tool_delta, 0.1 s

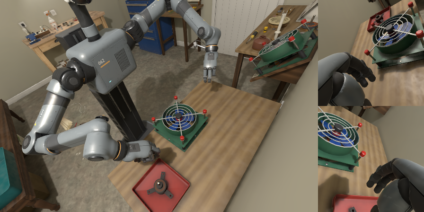R -166 555 252, 0 100 -1, 96 0 29, 50, tips 17 14 123, 27 80 124, 6 80 125, -13 40 66. L 174 553 700, 1 100 -1, 23 1 97, 50, tips 17 -13 124, 27 -80 125, 6 -80 124, -13 -41 66. Base. Camera 731, -15 72 68, 98 20 0

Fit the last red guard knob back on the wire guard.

done
